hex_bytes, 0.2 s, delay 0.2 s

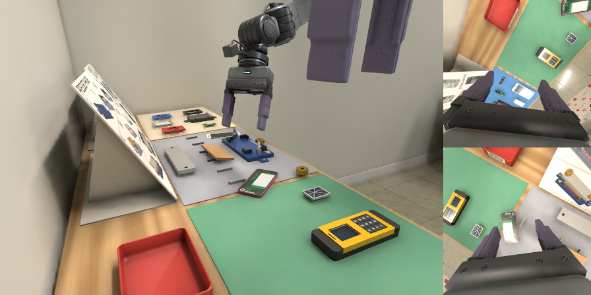R 41 167 595, -20 90 -39, -89 0 46, 74. L 113 19 240, -6 100 0, 72 4 69, 94. Base. Camera 311, -2 35 94, 100 5 0

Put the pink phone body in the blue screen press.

7CF76F81B7E683180B367800800800800800800000800800800
